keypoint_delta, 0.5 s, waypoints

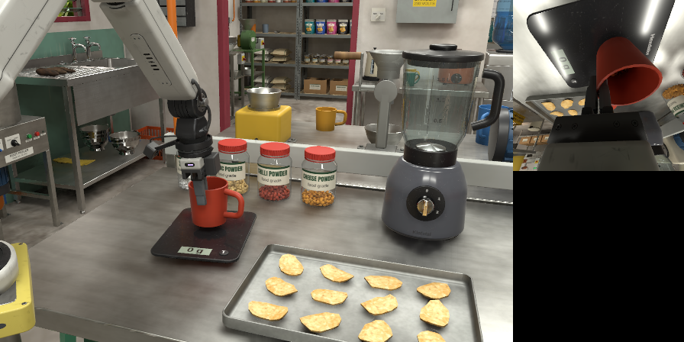R -105 350 858, 10 99 4, 23 -6 97, 2. Camera 1307, 0 32 95, 100 0 0

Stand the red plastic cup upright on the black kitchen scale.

R499507500501499504499499496
